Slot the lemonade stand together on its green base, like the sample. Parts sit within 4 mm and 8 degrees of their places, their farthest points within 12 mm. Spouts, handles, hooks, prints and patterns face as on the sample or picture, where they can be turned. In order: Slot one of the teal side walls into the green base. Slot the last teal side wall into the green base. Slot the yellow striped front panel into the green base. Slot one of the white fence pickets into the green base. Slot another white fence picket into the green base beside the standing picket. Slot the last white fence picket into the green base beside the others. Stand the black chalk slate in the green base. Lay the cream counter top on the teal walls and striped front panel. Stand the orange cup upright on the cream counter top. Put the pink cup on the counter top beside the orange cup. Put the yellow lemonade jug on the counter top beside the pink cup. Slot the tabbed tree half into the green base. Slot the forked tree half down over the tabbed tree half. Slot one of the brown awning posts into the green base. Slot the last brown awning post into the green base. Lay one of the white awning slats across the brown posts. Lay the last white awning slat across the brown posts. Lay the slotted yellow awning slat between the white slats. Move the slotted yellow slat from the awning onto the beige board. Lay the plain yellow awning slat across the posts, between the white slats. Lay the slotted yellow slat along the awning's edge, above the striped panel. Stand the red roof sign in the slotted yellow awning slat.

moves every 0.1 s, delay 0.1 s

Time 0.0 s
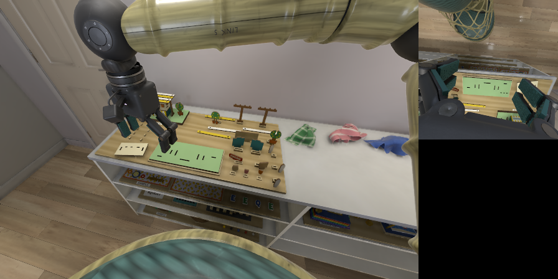C544 R461567327500600500409500542112e581503321 E525544

hold
B499500504
B497500513
B495500527
R498500499 B493500540
B490500551
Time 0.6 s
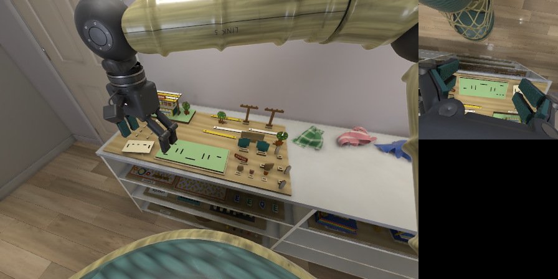C544 R461567327500600500409500542112e581503321 E525544

B488499560
B487499569
B486499573
R499500500 B485499575
B485499576
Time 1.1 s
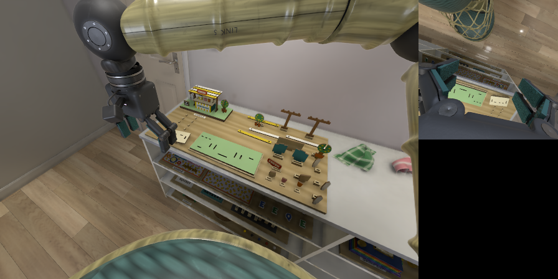C544 R461567327500600500409500542112e581503321 E525544

B486499573
B487499567
B488499560
B490499550
B493499539
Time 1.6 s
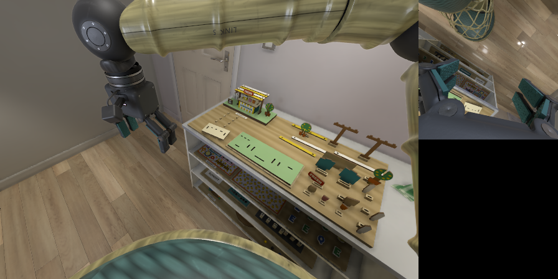C544 R461567327500600500409500542112e583503320 E525544

R501500501 B495500526
R502500501 B497500513
R502500500
hold
hold
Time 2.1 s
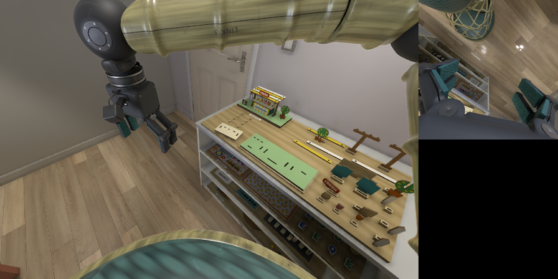C544 R461567327500600500409500542112e581503321 E525544

hold
hold
hold
hold
E489500
E466500
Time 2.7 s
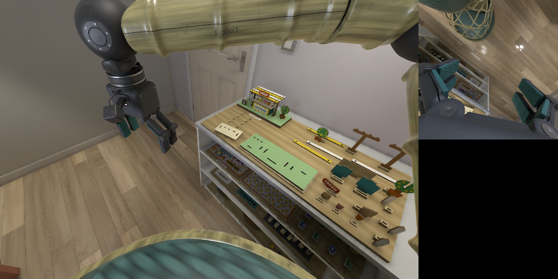C544 R461567327500600500409500542112e581503321 E525544

E443500
E435500
E450500
hold
hold
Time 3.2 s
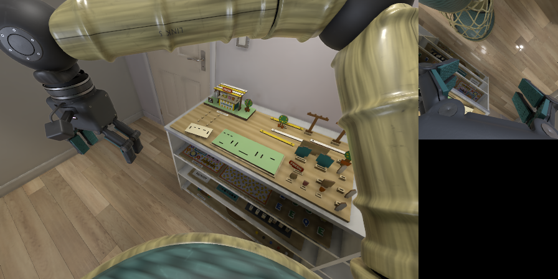C544 R438567314500600500402500517112e556503339 E510544

hold
hold
hold
hold
R510497504500501500460
R523495510500501500460
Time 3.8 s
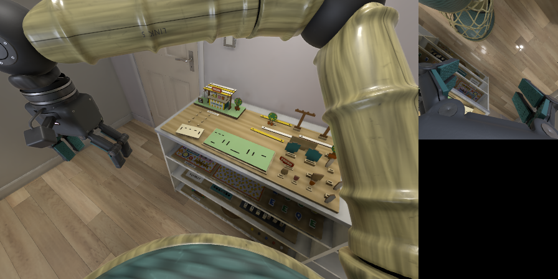C544 R437567312500600500401500515112e554503340 E509544

R538494517500502500460
R549496522500504500500
R554497524500505500500
R556498524500505500500
R556498525500506499500
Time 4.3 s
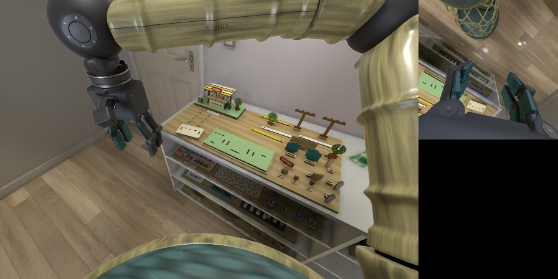C544 R463565324499600500402499522071e583507339 E509544

R556499525500506499500
R556499525500506499500
R557499525500506499500
R557499525500507499500
R556500526500507499500
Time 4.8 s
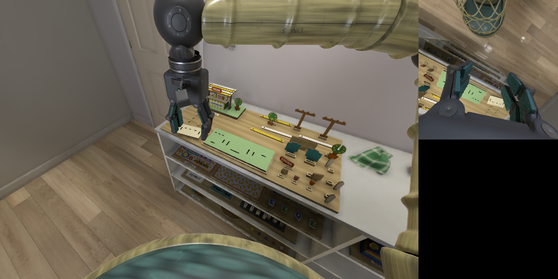C544 R490564336499600500405499532071e608512333 E509544

R555500526500507499500
R556500525500507499500e545518477
R556500525500507499500
R556501525500507499500
R556501526500508499500
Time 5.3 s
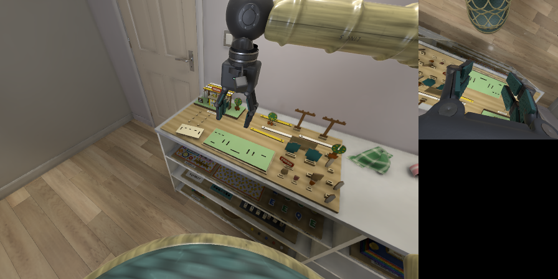C544 R520564350499600499410500544071e634521320 E509544

R556503525500508499500
R555505525501507499500e531519476
R555507525501507499500
R555510526500507499500
R555513525500507499500
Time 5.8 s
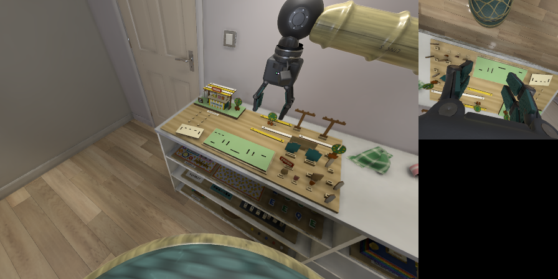C544 R553568365499600499418500557071e655533304 E509544

R554517525501507499500
R552520524501507499500
R550526523500507500500e517522484
R547531522500506500500e515523486
R542537520500505499500e513523488
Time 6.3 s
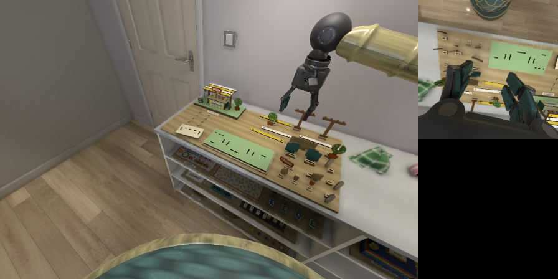C544 R578579376499600499425500566071e664541295 E509544

R536542517501505499500
R528546513501505499500
R520547510501505499500
R512543507
R506536504500502499500
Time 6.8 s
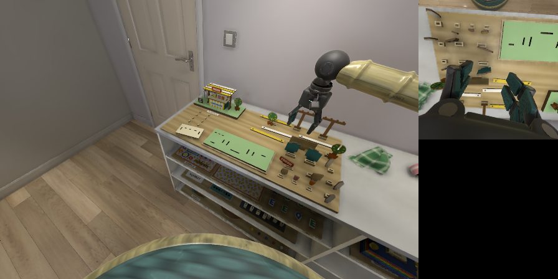C544 R595604384499600499431500572071e669553289 E509544

R502525501
R499516500500501500500
R499507500
hold
hold
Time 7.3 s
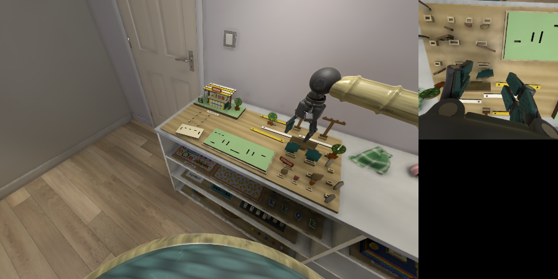C544 R596612384500600499432500573071e670556289 E509544

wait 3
R499499500
hold
hold
R499499500
hold
R499499500501501500464
R501494501501506500500
R505488503500511500500e499499501
R510490507500517500500
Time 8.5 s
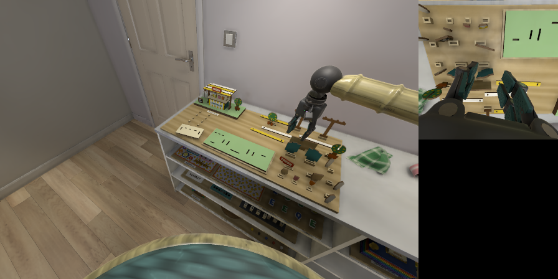C544 R596609385500600500439500579034e670555289 E509544

R512497509500522500500
R512505508500525500500
R510511507500527500500
R507518505500532500500
R504524504500536500500e501509501
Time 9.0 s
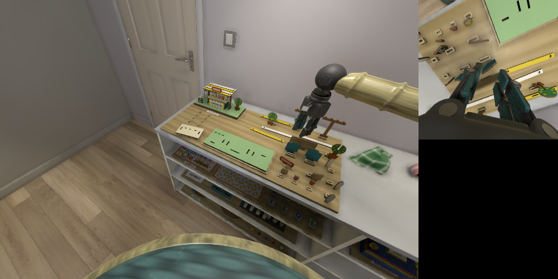C544 R602612389499600500477500597035e670555289 E509544

R502526502500535500500e501511501
R501525501500530500500
R500519500500519499500
R499512500500509499500
R499506499
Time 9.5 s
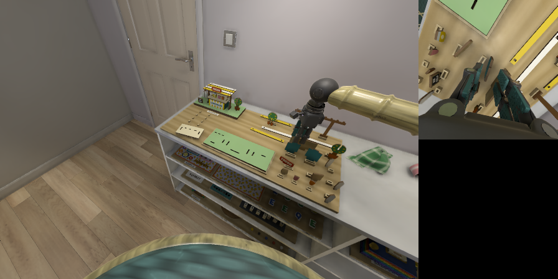C544 R603624389500600500527500596035e670559289 E509544

hold
hold
hold
R499507501500500500487
R499516501
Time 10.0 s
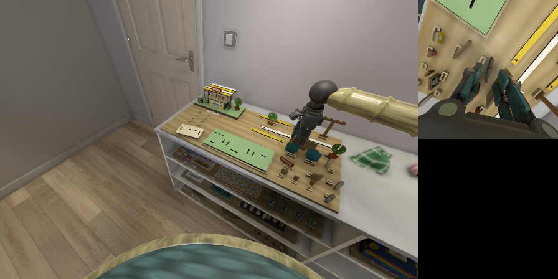C544 R603625389500600500528500596035e670560289 E509544

R500522500
R500523500
R499519500
R499513500
R499506500
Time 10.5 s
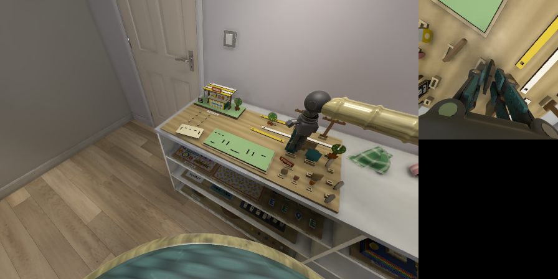C544 R603637389500600499528501596022e670563290 E509544

hold
hold
hold
R500499500501500500478
hold
R500499500500500500500
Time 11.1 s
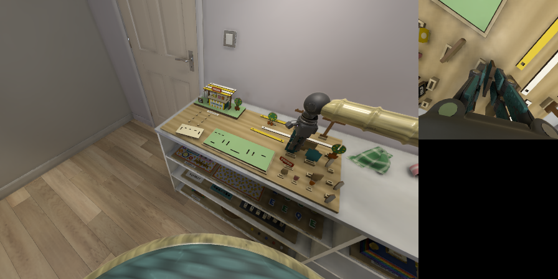C544 R603637389500600500528500596005e670564290 E509544

R499499500
hold
hold
hold
hold
R499490500500501500500
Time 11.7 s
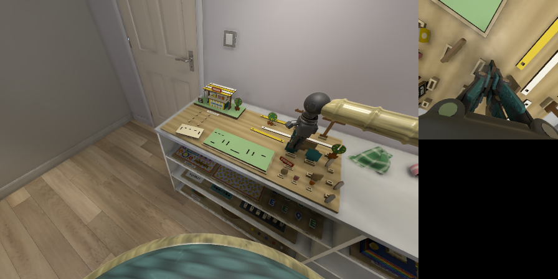C544 R603637389500600500528500596005e670563290 E509544

R497480500500502500500e501497498
R486477501500508500500
R472482504500515500500
R455487508500525500500
R443490509499534500500
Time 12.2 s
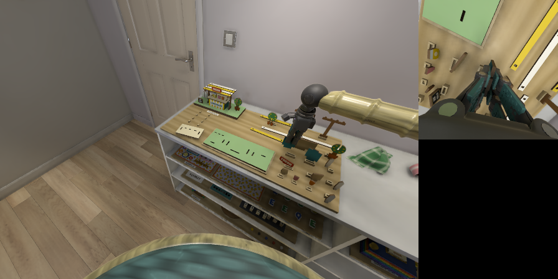C544 R595628391500600500544500590005e668561293 E509544

R440494509500539500500e474492538
R441496508500541500500e473496537
R444499508500541501500
R445499508500542501500
R443499508501543500500
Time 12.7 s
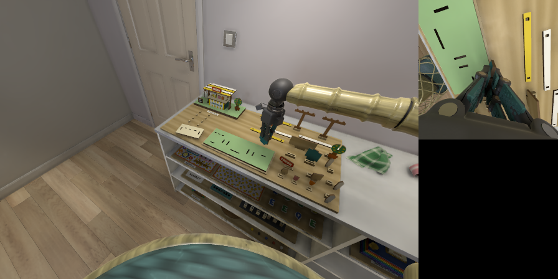C544 R564626395500600499593501537005e654557313 E509544

R442499509501543500500e464494535
R441500509500541500500e463496534
R442500508500538501500e460495533
R449501507501531500500e463496528
R458504505501523500500
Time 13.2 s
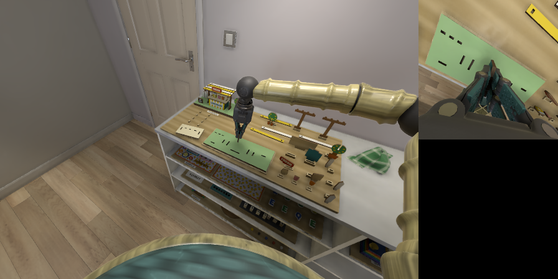C544 R533626399500600500593500465005e634553331 E509544

R472508504500515501500
R487511503500508501500
R496510501
R500504500501501500500
hold
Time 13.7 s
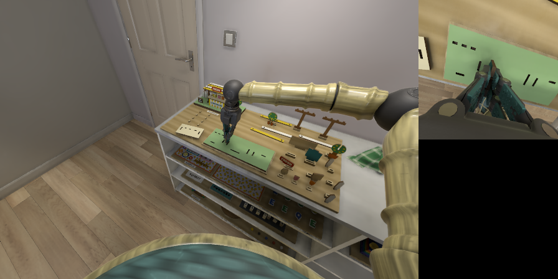C544 R523630401500600500585500447005e624553339 E509544

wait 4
R500500499
hold
hold
R500500500
hold
R500501500
R500503500
R499506499499500500500
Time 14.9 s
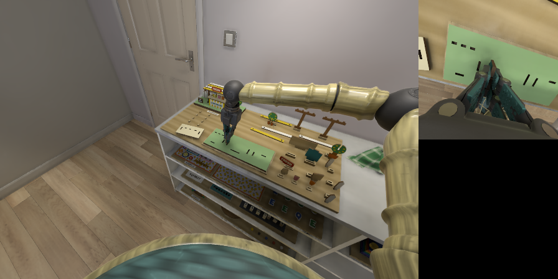C544 R523631401500600500585500447005e625554339 E509544

R499507499
R500507500
hold
hold
hold
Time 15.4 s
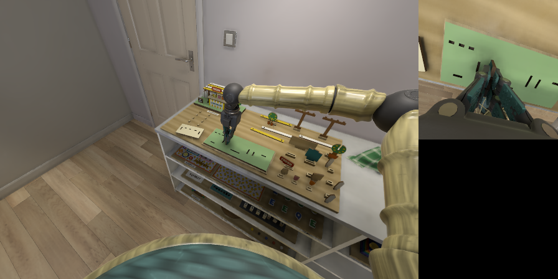C544 R523633401500600500585500447005e625555339 E509544

hold
R499505500
R499509500
R500512500
R500513500
R500512500
hold
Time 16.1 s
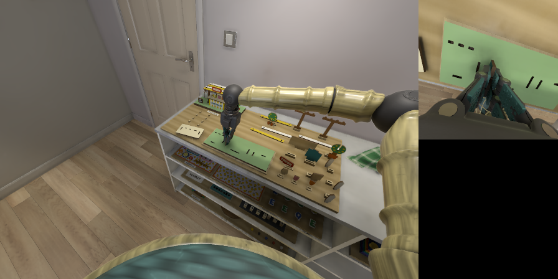C544 R523635401500600500585500447005e624555340 E509544

hold
R500513500
R500515500
R500515500
hold
hold
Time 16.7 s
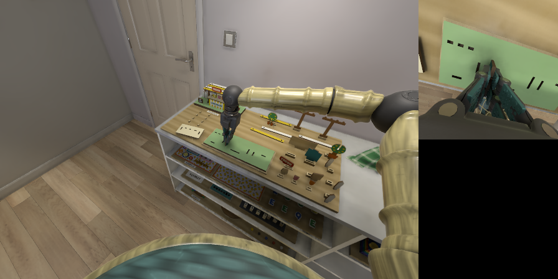C544 R523635401500600500585500447005e624556340 E509544

hold
R500515500
R500516500
R501516500
hold
hold
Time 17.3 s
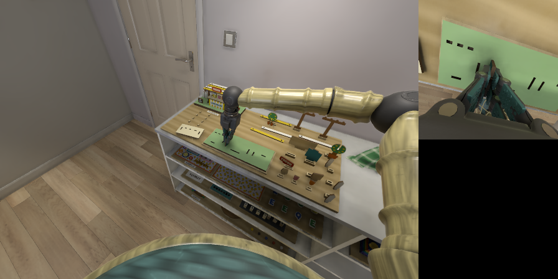C544 R523636401500600500585500447005e624556340 E509544

R500509500500500500511
R500505500
R500503500
hold
hold
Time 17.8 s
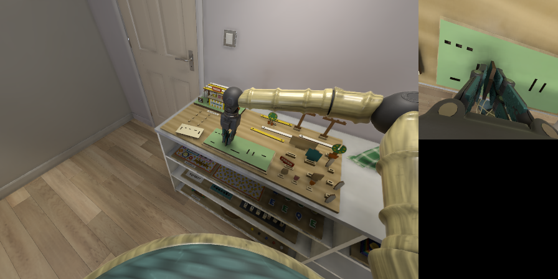C544 R523637401500600500585500447017e624556339 E509544

hold
hold
hold
hold
R500489500
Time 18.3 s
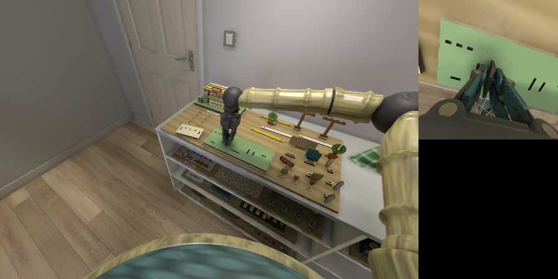C544 R523637401500600500585500447017e624556339 E509544

R500478500500500500517e501492498
R500473499e502490497
R502475499499499500500e502490497
R514480497499496500500e511491491
R528486493500492500500e523495483
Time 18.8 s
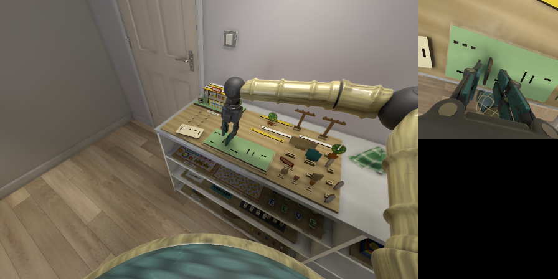C544 R524626401500600500585500448034e625552338 E509544

R543490488500487500500e535500474
R554492486500483500500
R558496485500480500500
R559498485500477500500
R558499485499476499500e539508461
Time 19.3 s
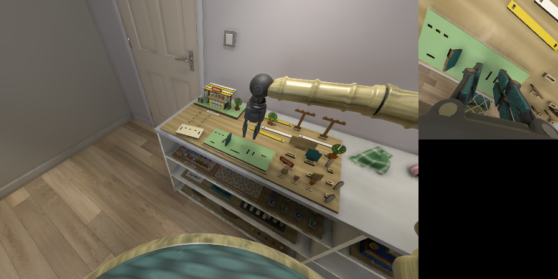C544 R550621394499600500597501475034e644551323 E509544

R558499486499475499500
R558500486500475499500
R558500485500475500500
R558500484499475500500e529509457
R559500485499475500500e526511458
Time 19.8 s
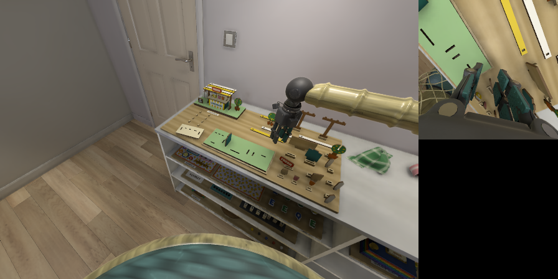C544 R585621385499600500597501526034e666556296 E509544

R558501485500476499500e524509457
R557501485500478499500e521506458
R553502486500481499500e517509463
R547503488500484500500
R538505490500489500500
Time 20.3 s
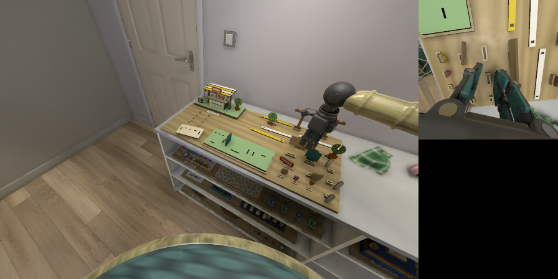C544 R612622379499600500582500558034e675560278 E509544

R529505493499492499500
R516506496
R506508499500498499500
hold
hold
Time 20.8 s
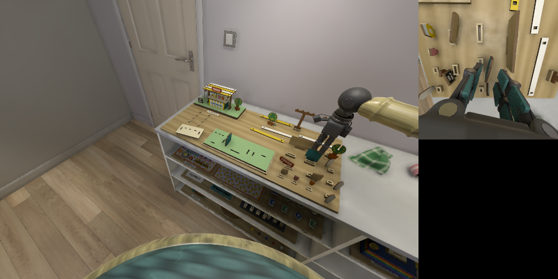C544 R623626376500600500575500566034e679562269 E509544

R499500500
hold
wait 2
R498499500
hold
hold
